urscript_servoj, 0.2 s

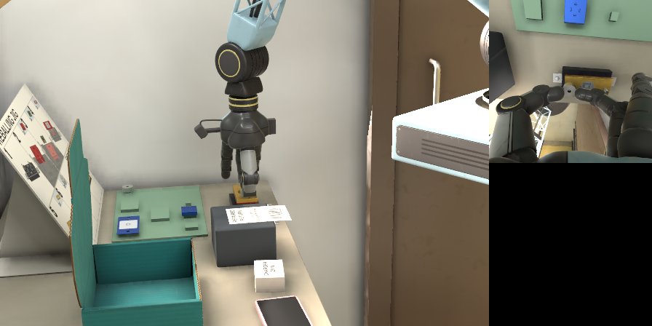R joints -46 37 -16 123 25 23 44, 505 292 54, 0 0 -100, 83 -56 0, 17, tips 0 -23 158, 30 113 167, 0 17 160, -30 112 167. Torso joints 586. Camera -704 1350 642, 72 -62 -31, -66 -75 -3
servoj([-0.8085, 0.6452, -0.2717, 2.1502, 0.4362, 0.4004, 0.7734])
rq_move(227)
set_thumb([0.000, -0.023, 0.158])
set_index([0.030, 0.113, 0.167])
set_middle([0.000, 0.017, 0.160])
set_ring([-0.030, 0.112, 0.167])
set_torso([0.586])

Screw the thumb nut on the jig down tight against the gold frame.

servoj([-0.8962, 0.6640, -0.3749, 2.1526, 0.5852, 0.4212, 1.0871])
rq_move(252)
set_thumb([0.000, -0.020, 0.156])
set_index([0.030, 0.112, 0.167])
set_middle([0.000, 0.013, 0.158])
set_ring([-0.030, 0.117, 0.163])
